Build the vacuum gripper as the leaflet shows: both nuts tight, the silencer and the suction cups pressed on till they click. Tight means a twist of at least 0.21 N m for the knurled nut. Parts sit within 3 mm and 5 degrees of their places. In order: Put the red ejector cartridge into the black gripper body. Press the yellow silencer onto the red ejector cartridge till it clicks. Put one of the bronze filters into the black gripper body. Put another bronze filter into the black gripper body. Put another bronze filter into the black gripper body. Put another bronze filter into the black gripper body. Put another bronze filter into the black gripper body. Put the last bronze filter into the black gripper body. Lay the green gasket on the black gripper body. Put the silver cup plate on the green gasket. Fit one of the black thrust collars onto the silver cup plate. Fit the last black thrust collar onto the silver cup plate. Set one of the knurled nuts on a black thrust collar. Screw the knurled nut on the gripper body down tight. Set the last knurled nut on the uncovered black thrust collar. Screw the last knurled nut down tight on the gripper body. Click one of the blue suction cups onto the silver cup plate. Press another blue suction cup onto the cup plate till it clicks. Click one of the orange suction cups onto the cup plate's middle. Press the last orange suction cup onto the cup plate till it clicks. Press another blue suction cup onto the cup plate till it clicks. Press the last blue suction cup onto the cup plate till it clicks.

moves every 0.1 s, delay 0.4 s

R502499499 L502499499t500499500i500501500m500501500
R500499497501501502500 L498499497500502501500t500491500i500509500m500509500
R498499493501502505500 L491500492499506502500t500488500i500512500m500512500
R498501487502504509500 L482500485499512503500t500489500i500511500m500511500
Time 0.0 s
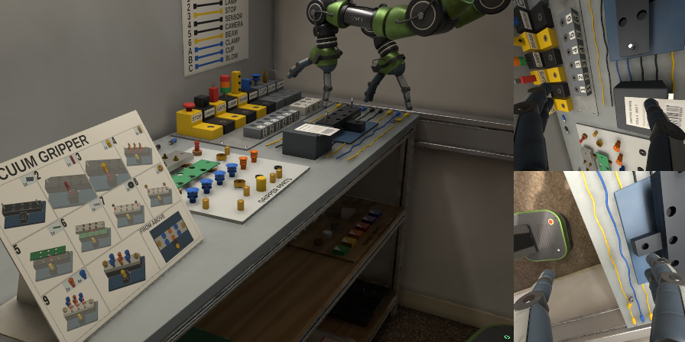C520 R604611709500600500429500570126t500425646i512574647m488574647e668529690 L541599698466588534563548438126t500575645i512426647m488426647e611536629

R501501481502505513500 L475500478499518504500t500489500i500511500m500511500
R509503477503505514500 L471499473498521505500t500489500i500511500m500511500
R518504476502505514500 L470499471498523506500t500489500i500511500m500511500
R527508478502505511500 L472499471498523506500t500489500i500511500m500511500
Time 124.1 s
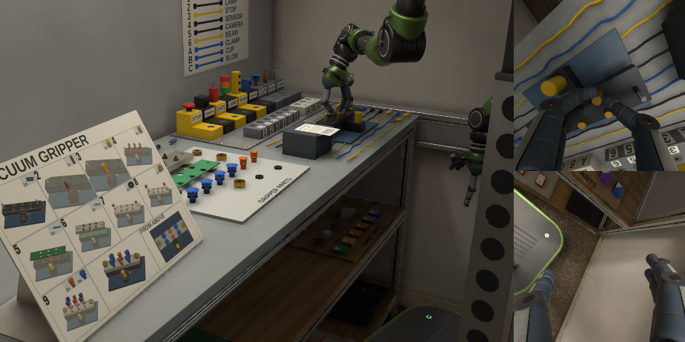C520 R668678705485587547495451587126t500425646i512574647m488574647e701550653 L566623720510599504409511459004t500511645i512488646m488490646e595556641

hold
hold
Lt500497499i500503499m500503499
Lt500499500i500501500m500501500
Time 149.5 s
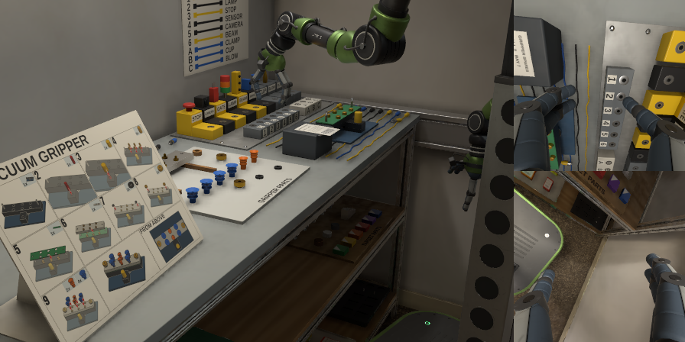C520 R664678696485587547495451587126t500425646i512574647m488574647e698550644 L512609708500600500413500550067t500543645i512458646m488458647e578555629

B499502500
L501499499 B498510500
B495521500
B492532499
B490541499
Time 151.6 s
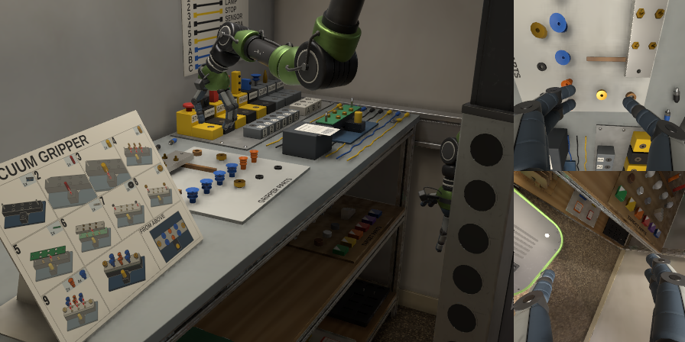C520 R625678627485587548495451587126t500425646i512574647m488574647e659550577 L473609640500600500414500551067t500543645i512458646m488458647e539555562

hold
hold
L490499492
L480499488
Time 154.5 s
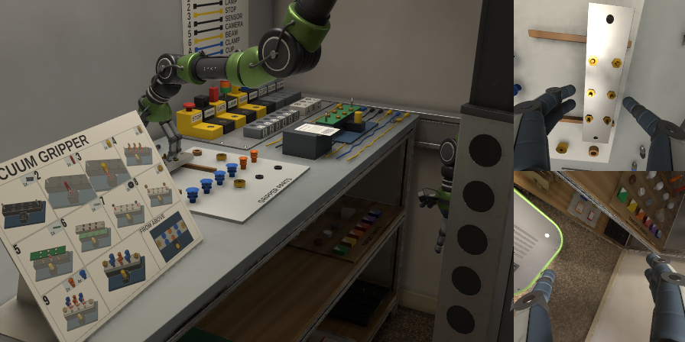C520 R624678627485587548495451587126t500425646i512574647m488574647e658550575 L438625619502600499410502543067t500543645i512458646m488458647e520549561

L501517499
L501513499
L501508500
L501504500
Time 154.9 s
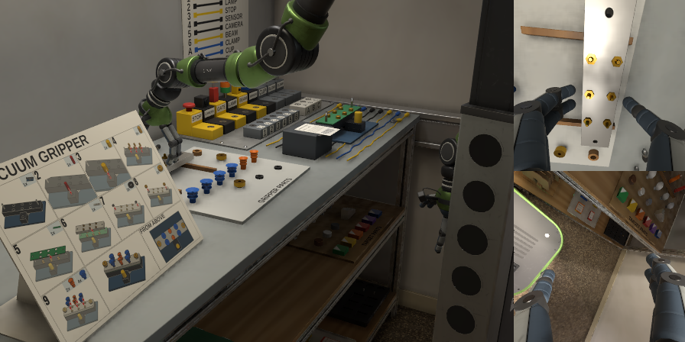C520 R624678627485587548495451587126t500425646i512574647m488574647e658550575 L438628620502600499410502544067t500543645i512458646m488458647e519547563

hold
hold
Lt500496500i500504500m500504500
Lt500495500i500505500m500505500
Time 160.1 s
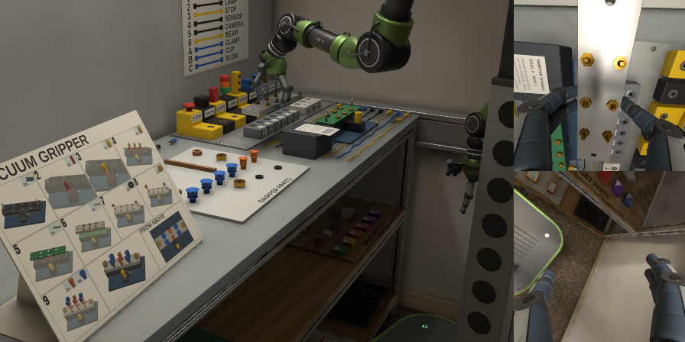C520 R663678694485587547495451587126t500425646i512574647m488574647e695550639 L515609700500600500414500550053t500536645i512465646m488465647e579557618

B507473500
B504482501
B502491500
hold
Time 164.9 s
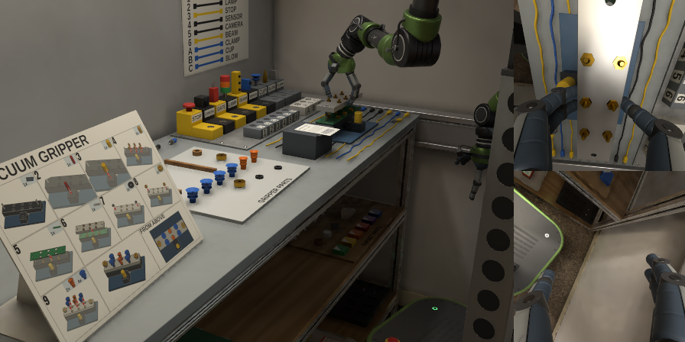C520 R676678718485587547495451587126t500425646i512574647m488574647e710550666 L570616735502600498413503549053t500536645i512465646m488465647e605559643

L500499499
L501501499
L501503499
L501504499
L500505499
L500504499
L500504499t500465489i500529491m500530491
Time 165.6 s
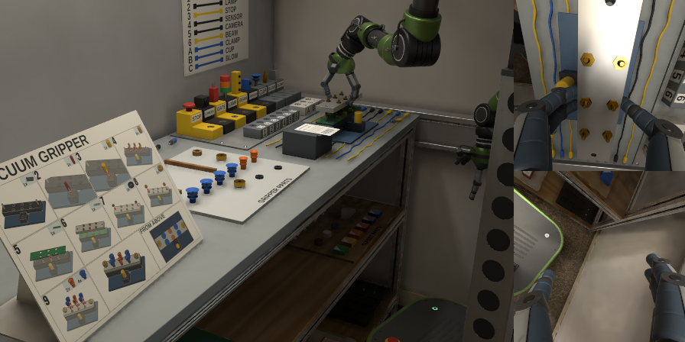C520 R676678718485587547495451587126t500425646i512574647m488574647e710550666 L570616735502600498413503549053t500536645i512465646m488465647e605559643

L501504499
L501504499
L501504499
L500504499
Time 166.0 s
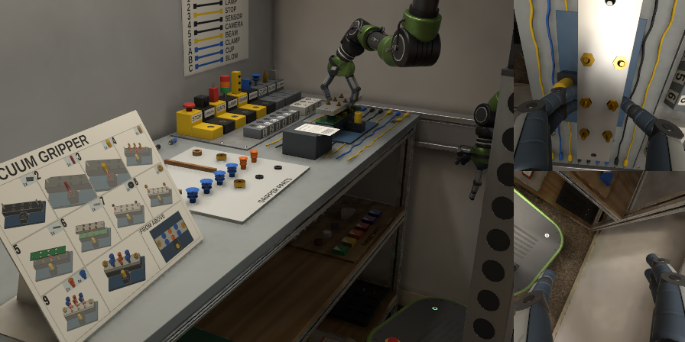C520 R676678718485587547495451587126t500425646i512574647m488574647e710550666 L570618735502600498413503549053t500536645i512465646m488465647e605559643

L500504499
L500505499
L501505499
L501504500
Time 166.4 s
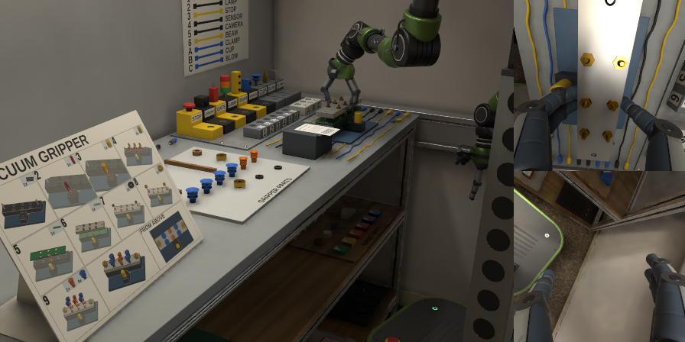C520 R676678718485587547495451587126t500425646i512574647m488574647e710550666 L570620735502600498413503549053t500536645i512465646m488465647e605559643

L501503500
L501502499
hold
hold
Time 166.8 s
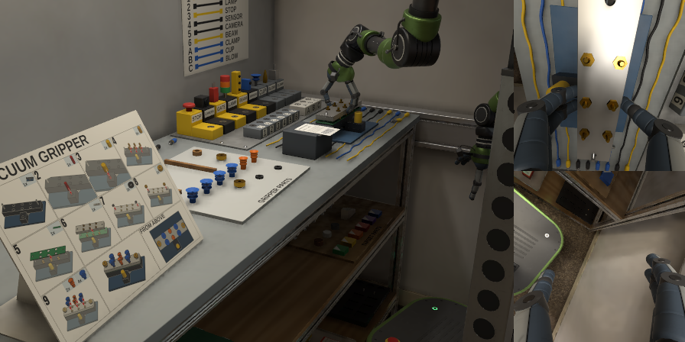C520 R676678718485587547495451587126t500425646i512574647m488574647e710550666 L570623735502600498413503549053t500536645i512465646m488465647e605559644

hold
L500499499t500473493i500522494m500523494
Lt500491499i500508499m500508499
Lt500501500i500499500m500499500
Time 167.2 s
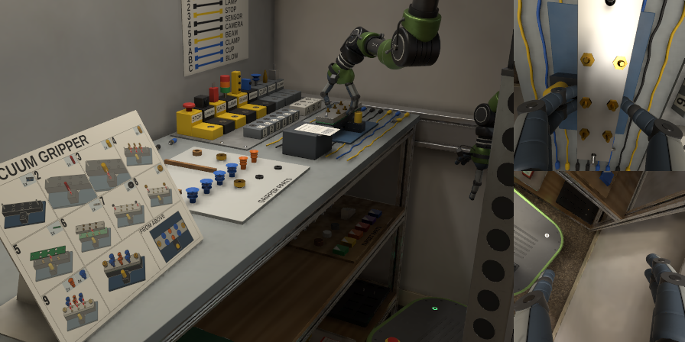C520 R676678718485587547495451587126t500425646i512574647m488574647e710550666 L570624735502600498413503549053t500536645i512465646m488465647e605559644

Lt500502500i500498500m500498500
Lt500503500i500497500m500497500
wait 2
Lm500499500
L501500499t500501500i500499500
hold
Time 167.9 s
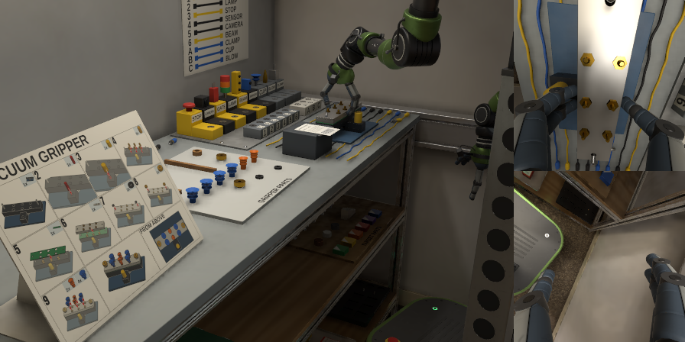C520 R676678718485587547495451587126t500425646i512574647m488574647e710550666 L570624735502600499413503549059t500539645i512462646m488462647e605559644

L501498499
L500486499
L500473499
L500463499
L500461499
L501472499
hold
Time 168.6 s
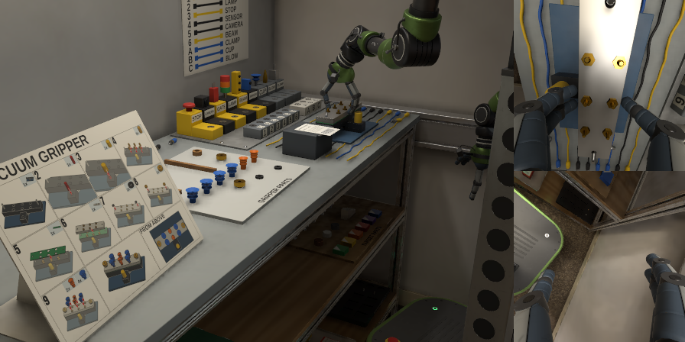C520 R676678718485587547495451587126t500425646i512574647m488574647e710550666 L570622735502600499413503549062t500540645i512461646m488461647e605559644

L501495500
hold
hold
L500499499
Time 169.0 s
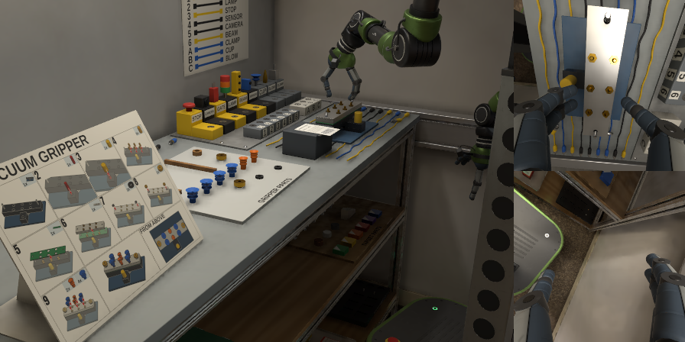C520 R676678718485587547495451587126t500425646i512574647m488574647e710550666 L570612735502600499413502549062t500540645i512461646m488461647e605559643

Lt500502501i500498501m500498500
Lt500511503i500490502m500489502
L500500499t500521503i500478502m500480502
Lt500527501i500474501m500470500
Lt500524498i500475498m500478499
Lt500516497i500484497m500483497
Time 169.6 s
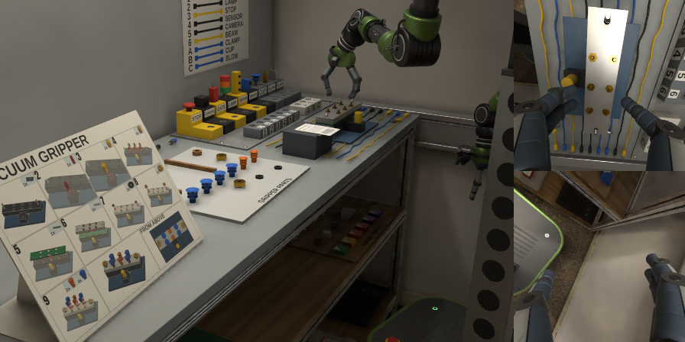C520 R676678718485587547495451587126t500425646i512574647m488574647e710550666 L570610735502600498413503549062t500540645i512460647m488461647e605559643

Lm500492498
hold
hold
L496496491t500491500i500509500m500509500
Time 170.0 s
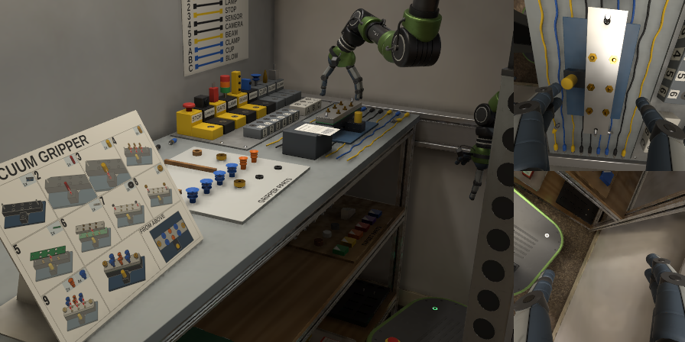C520 R676678718485587547495451587126t500425646i512574647m488574647e710550666 L570611735502600498413503549116t500567647i512435649m488434648e605559643

L490493481500499500500t500488500i500513500m500512500
L482493465501494501500t500488500i500512500m500512500
L475496453501489501500t500489500i500512500m500511500
L471498445501485502500t500489500i500512500m500511500
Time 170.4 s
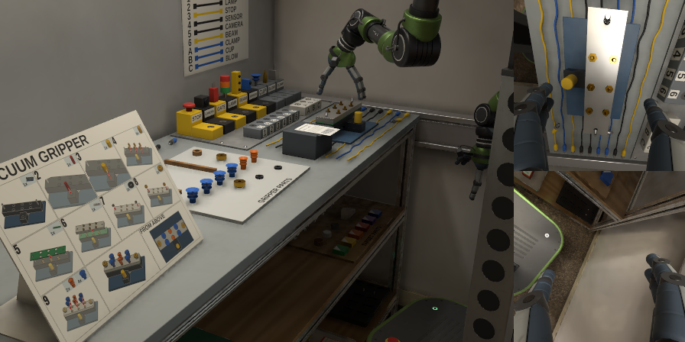C520 R676678718485587547495451587126t500425646i512574647m488574647e710550666 L570611735502600498413503549126t500575645i512427646m488426646e605559643

L469499442500483501500t500489500i500512500m500512500
L469500441500482502500t500489500i500512499m500511500
L469500441500481502500t500489497i500512494m500512497
L469500442500481502500t500489493i500512489m500512492
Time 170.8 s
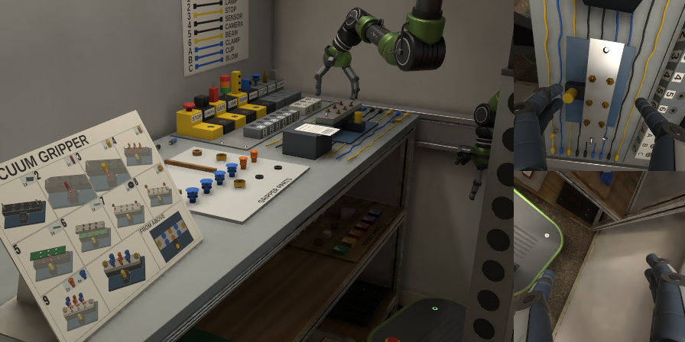C520 R676678718485587547495451587126t500425646i512574647m488574647e710550666 L564609723502600500409502542100t500560646i512442647m488441647e606560636

L469499442500481502500t500488487i500513485m500512487
L469500442500481502500t500487486i500511489m500512486
L469500442499481502500t500488490i500511494m500511491
L469500442499481502500t500489495i500510498m500511496
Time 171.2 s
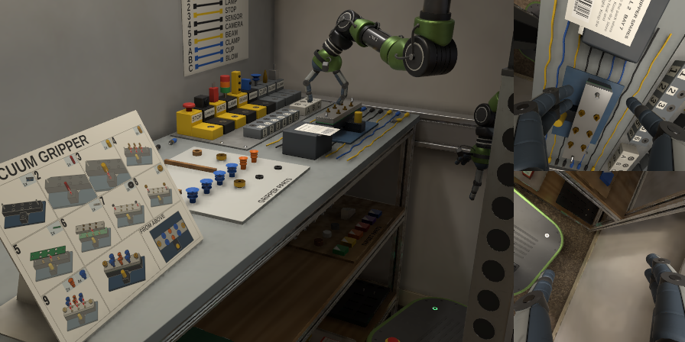C520 R676678718485587548495451587126t500425646i512574647m488574647e710550666 L553609704500600501402500522071t500546644i512458644m488456645e609561625

L469500443499481502500t500490499i500505500m500510499
L469500443499481502500t500494500i500505500m500506500
L469500443499482502500i500501500m500501500
L469500442499482502500t500496498i500505499m500503499
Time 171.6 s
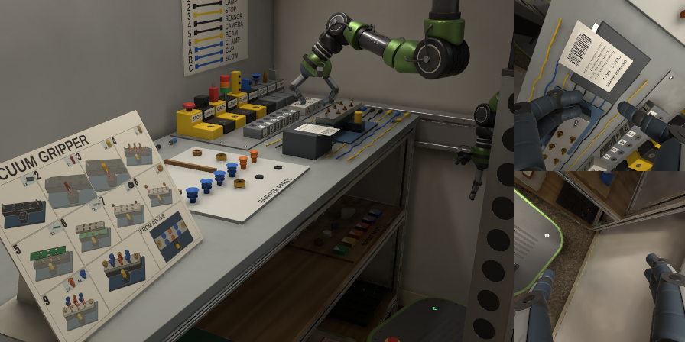C520 R676678718485587548495451587126t500425646i512574647m488574647e710550666 L543609684499600501400499500042t500531630i512472631m488471631e615561618

L469500442499482502500t500498500i500502500m500502500
L469505443499481502500t500496498i500503499m500503499
L470512446499481502500t500500501i500500501m500501500
L473526453498481502500i500500501
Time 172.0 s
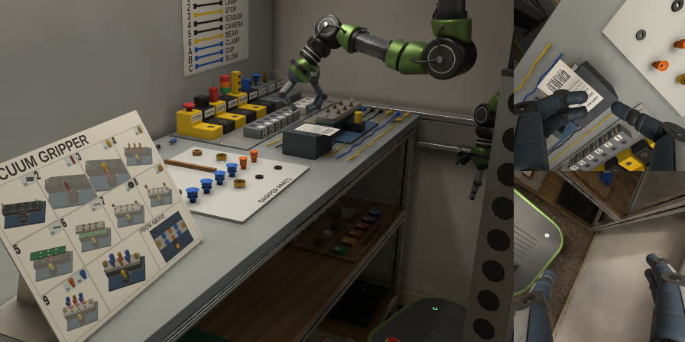C520 R676678718485587548495451587126t500425646i512574647m488574647e710550666 L534609667497600500402497481028t500523630i512477631m488478631e619560616

L478540461498482502500i500499500
L485553473498484502500t500501500
L490558483499488502500
L495552491499493501500
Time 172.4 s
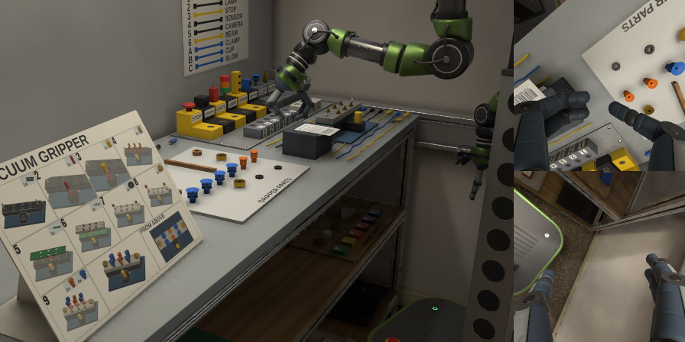C520 R676678718485587548495451587126t500425646i512574647m488574647e710550666 L523611646496600499409496458023t500521629i512480631m488480630e620560619

L498540496
L499523499
L500511500
hold
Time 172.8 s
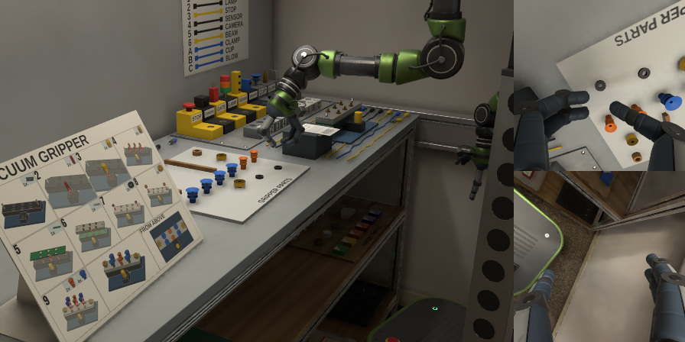C520 R676678718485587548495451587126t500425646i512574647m488574647e710550666 L518628637495600497418494443025t500522630i512479630m488480630e617561622

hold
hold
hold
hold
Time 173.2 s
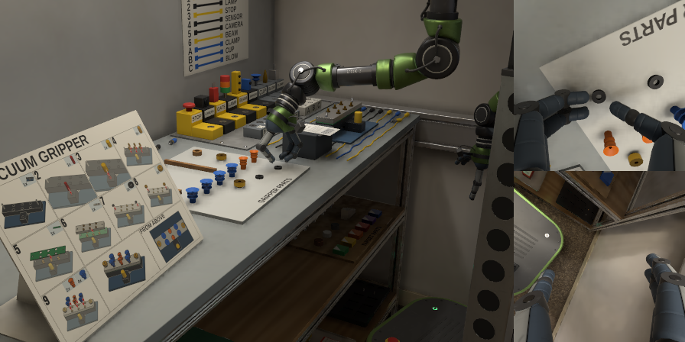C520 R676678718485587548495451587126t500425646i512574647m488574647e710550666 L517636636495600496419494442025t500522629i512479630m488480630e614561623

hold
hold
L500500501
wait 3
L500504499
L500509499
L500511499
L500509499
L500505500
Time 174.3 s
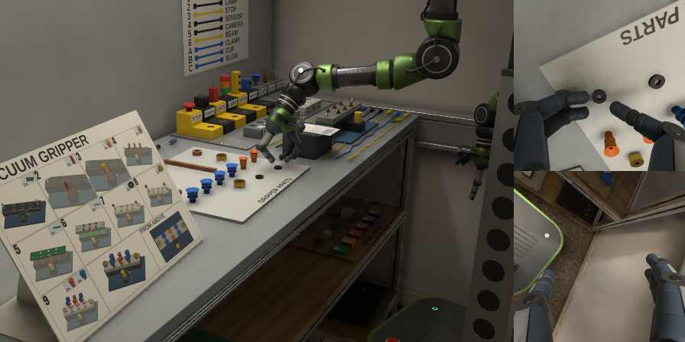C520 R676678718485587548495451587126t500425646i512574647m488574647e710550666 L517637636495600496419493442025t500522629i512479630m488480630e614561623

hold
hold
L501500500t500496500i500504500m500504500
Lt500495500i500505500m500505500
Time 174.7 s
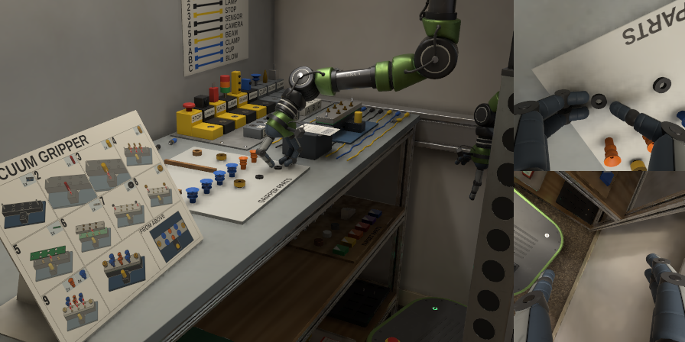C520 R676678718485587548495451587126t500425646i512574647m488574647e710550666 L517640636495600496419493442025t500522629i512479630m488480630e613561623

Lt500495500
Lt500495500i500505500m500505500
Lt500495500i500505500m500505500
Lt500495500i500505500m500505500
Lt500495500i500505500m500505500
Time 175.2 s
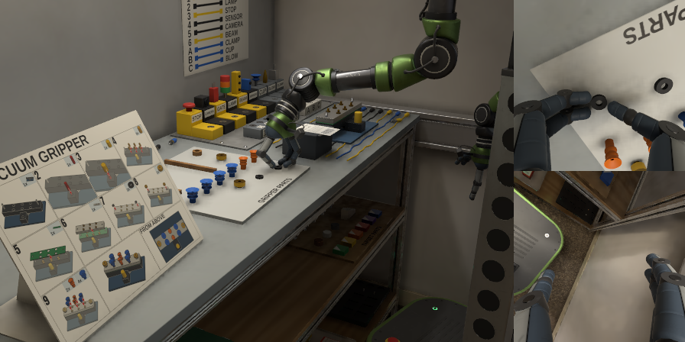C520 R676678718485587548495451587126t500425646i512574647m488574647e710550666 L517640636495600496419493442018t500518629i512482630m488483630e613561623

Lt500497500i500499500m500500499
Lt500498499i500502499m500502499
Lt500496497i500503498m500503498
Lt500495496i500505497m500505497
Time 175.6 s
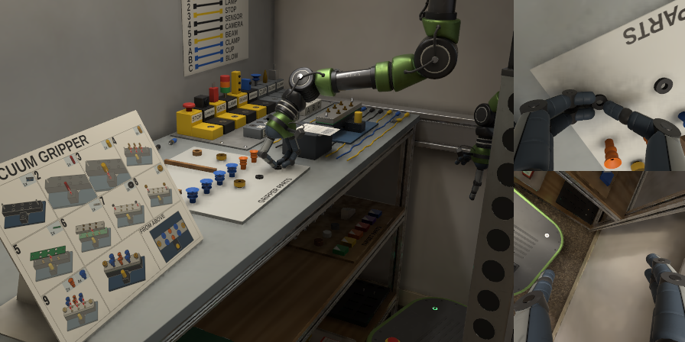C520 R676678718485587548495451587126t500425646i512574647m488574647e710550666 L517640636495600496419493442009t500514629i512487631m488488631e613561623

hold
hold
L500487500t500494497i500505498m500505498
L500473500
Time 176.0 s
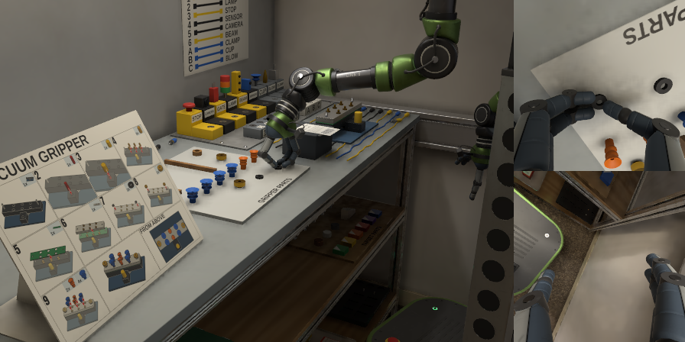C520 R676678718485587548495451587126t500425646i512574647m488574647e710550666 L517640636495600496419493442009t500513630i512486631m488487631e613561623

L501453502500502501500
L504441505500505500500
L510437514500508500500
L515440525500510500500
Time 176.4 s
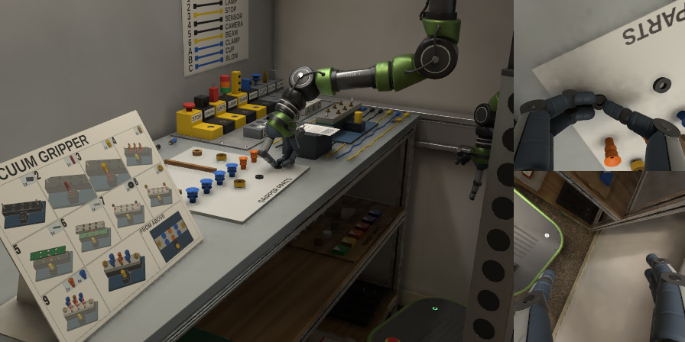C520 R676678718485587548495451587126t500425646i512574647m488574647e710550666 L517638636495600496419493442009t500513630i512486631m488487631e613561623

L523453539500510500500
L528467550500510500500
L532482557500509499500
L534492560500509499500
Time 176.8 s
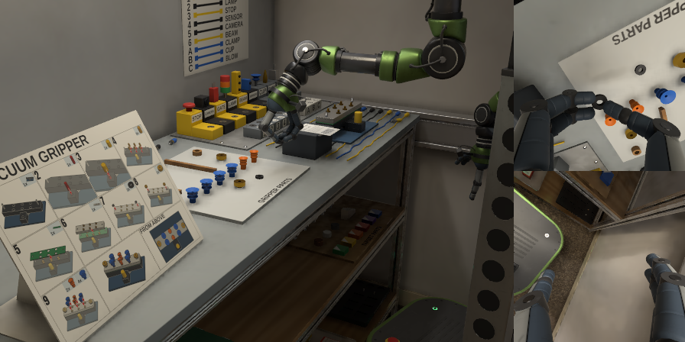C520 R676678718485587548495451587126t500425646i512574647m488574647e710550666 L518620639494600497416493447009t500513630i512487631m488488631e617561621

L535498562500509499500
L535500563501510499500
L535501563501510499500
L535501563501510499500
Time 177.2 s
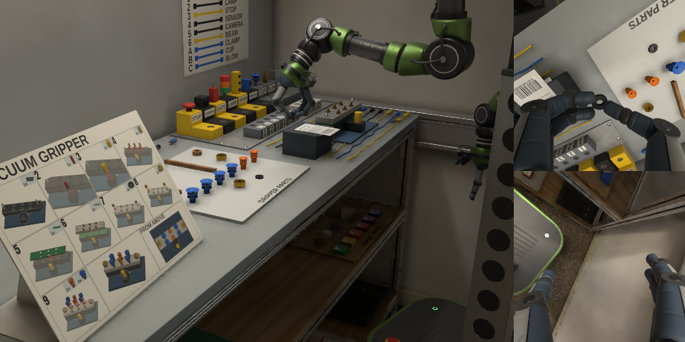C520 R676678718485587548495451587126t500425646i512574647m488574647e710550666 L527609655493600497410492457009t500513630i512487631m488488631e619560618

L535500564501509500500
L536501564501509499500
L536500564501509499500
L535500563500510499500
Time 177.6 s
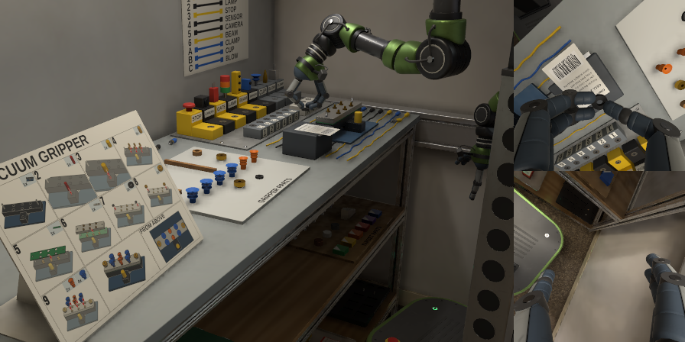C520 R676678718485587548495451587126t500425646i512574647m488574647e710550666 L538608676493600497406492467009t500513630i512487631m488488631e616561617

L535500563500510499500
L535500563500510499500
L535500563501509500500
L536500563501509500500
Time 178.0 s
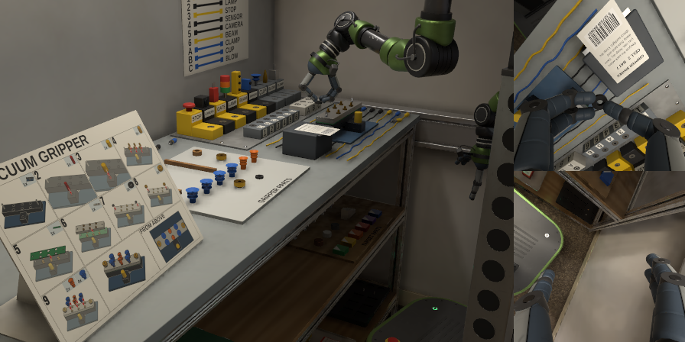C520 R676678718485587548495451587126t500425646i512574647m488574647e710550666 L550609697493600498403493477009t500513630i512487631m488488631e610561624

L536500562501509500500
L535499562501510499500
L535499562501510499500
L535501561501509499500
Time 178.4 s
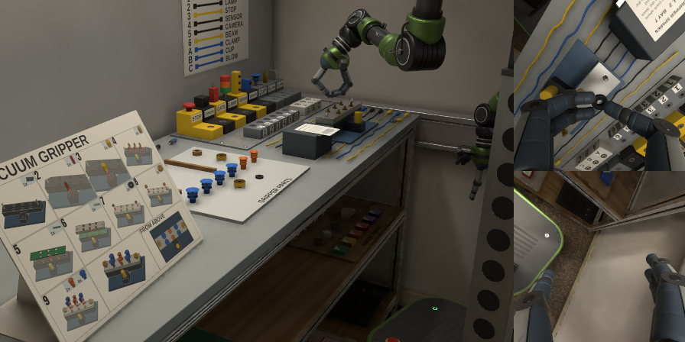C520 R676678718485587548495451587126t500425646i512574647m488574647e710550666 L561609718493600499401492488009t500513630i512487631m488488631e606560636

L534508560500508500500
L532515556
L524522541501503500500
L515524524
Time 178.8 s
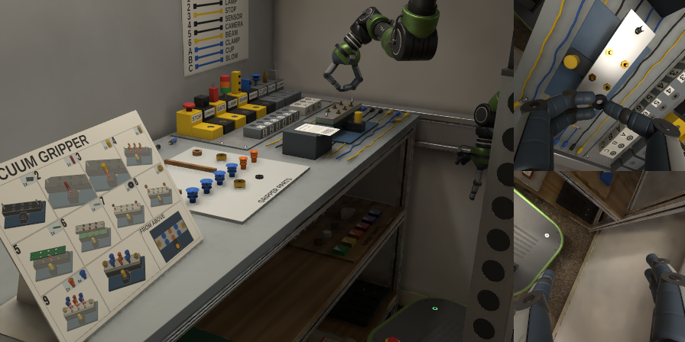C520 R676678718485587547495451587126t500425646i512574647m488574647e710550666 L572609740493600500400493499009t500513630i512487631m488488631e605557652

L506518509501501499500
L502509502
hold
hold
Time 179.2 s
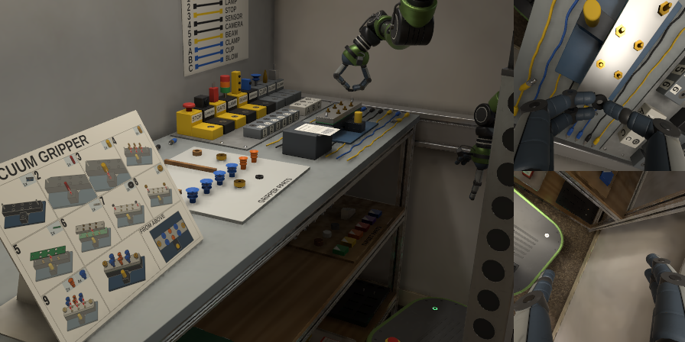C520 R677678718485587547495451587126t500425646i512574647m488574647e710550666 L582614757492600500400493505009t500513630i512487631m488488631e607549670

hold
hold
hold
hold
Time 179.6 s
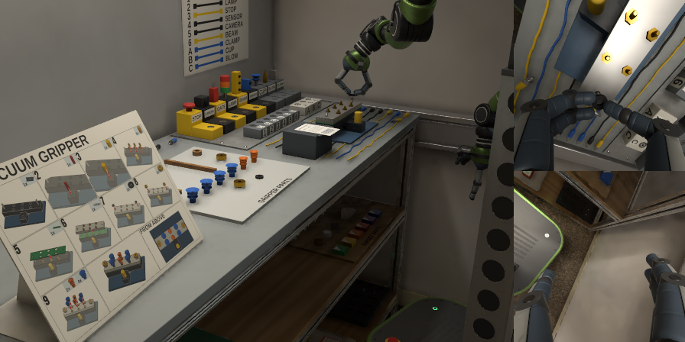C520 R676678718485587547495451587126t500425646i512574647m488574647e710550666 L583618759493600500400493506009t500513630i512487631m488488631e608547673

hold
L499499498
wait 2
L500500498
hold
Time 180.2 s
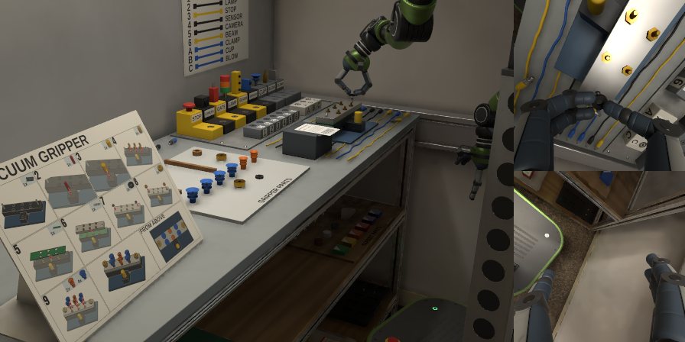C520 R676678718485587547495451587126t500425646i512574647m488574647e710550666 L583618759493600501400493506009t500513630i512487631m488488631e608547673

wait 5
L501499499
L502500499501500502500
L503501500
L502502499
L502503499
L501504499
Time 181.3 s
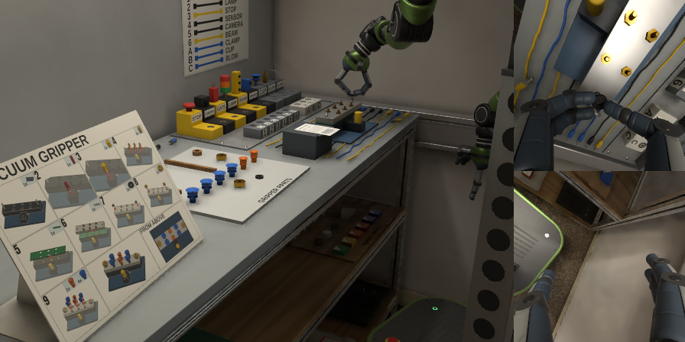C520 R676678718485587547495451587126t500425646i512574647m488574647e710550666 L583618759493600500400493506009t500513630i512487631m488488631e608548673

L501506499
L500506499
L500506499
L500506499
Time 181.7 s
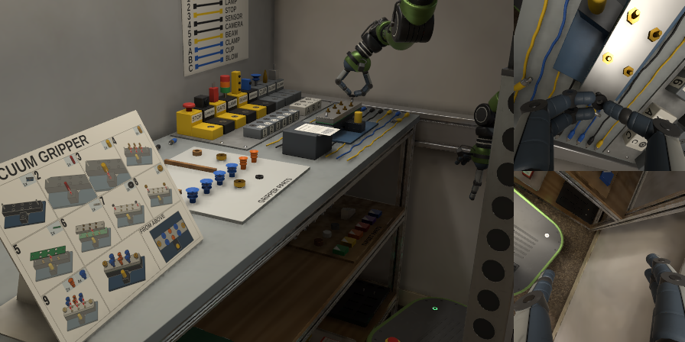C520 R677678718485587547495451587126t500425646i512574647m488574647e710550666 L583619759492600501401492506009t500513630i512487631m488488631e608548673

L500506499
L500506499
L500505499
hold
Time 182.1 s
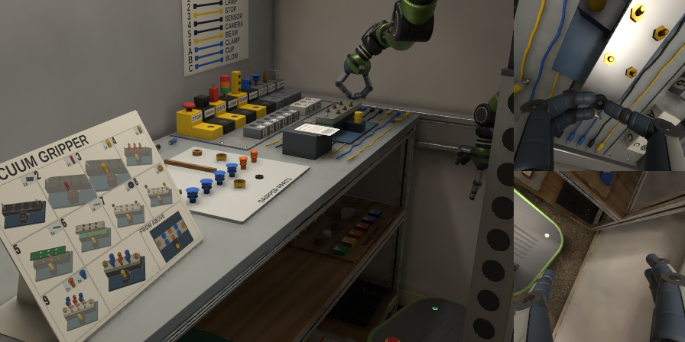C520 R676678718485587547495451587126t500425646i512574647m488574647e710550666 L583621759492600501401492506009t500513630i512487631m488488631e608547673

hold
hold
hold
Lt500497498i500503499m500502499
